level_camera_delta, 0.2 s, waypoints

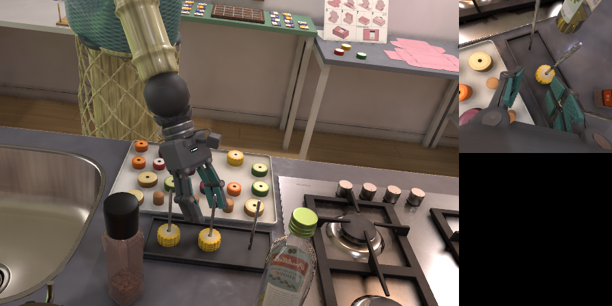R 10 527 575, 40 82 -41, -71 -1 -71, 53. Base. Camera 592, 6 56 82, 99 -11 0

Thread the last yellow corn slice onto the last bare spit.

R492493553501493499500 B500500500
